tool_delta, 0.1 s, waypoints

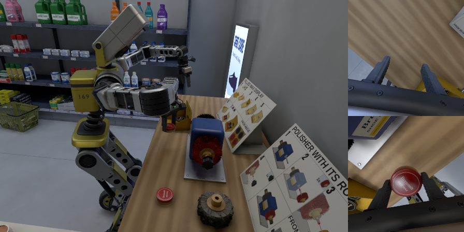R -4 484 868, 0 100 -1, -59 -1 -81, 61. L 96 408 1314, 19 98 11, 42 2 -91, 65. Base. Camera 600, 2 44 90, 100 -4 0

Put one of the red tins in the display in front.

R472453492500500493497 L499500500500500500500 B500500500
